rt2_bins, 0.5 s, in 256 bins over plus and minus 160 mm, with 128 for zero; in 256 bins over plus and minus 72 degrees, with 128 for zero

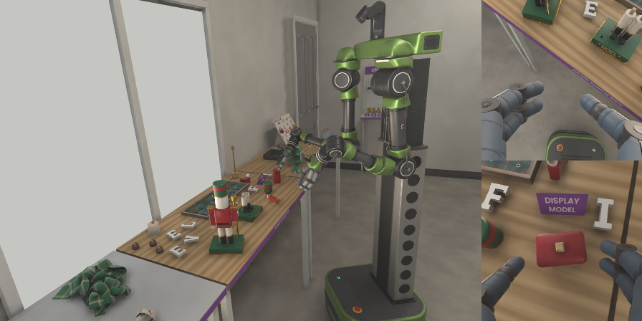R 441 -408 958, 52 -13 -84, -23 -97 0, 87, tips 0 -53 146, 12 52 147, -12 51 147. L 456 186 1064, 57 0 -82, 0 -100 0, 42, tips 0 30 145, 12 -29 147, -12 -29 147. Base. Camera 790 1430 1597, -5 -95 -30, -99 8 -9

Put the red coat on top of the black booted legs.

0 136 126 102 128 128 128 79 128 128 128 128 128 128 128 128 128 128 128 128 128 128 128 171 128 128 128 128 128 128 128 128 128 128 128 128
